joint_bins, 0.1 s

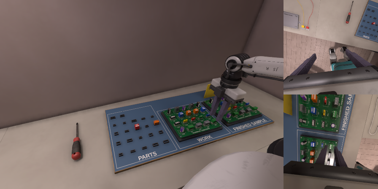R joints 67 110 -80 95 -83 78 -81, 251 -635 81, 0 0 -100, -91 41 0, 30. L joints 150 30 -110 98 141 -98 61, 350 130 394, 0 0 -100, 0 -100 0, 128. Torso joints 358. Base. Head -42 34. Camera 135 -60 525, 61 -56 -57, -68 -74 0

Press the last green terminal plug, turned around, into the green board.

129 125 141 127 128 142 132 59 128 128 128 128 128 128 128 255 128 128 128 128 128 128
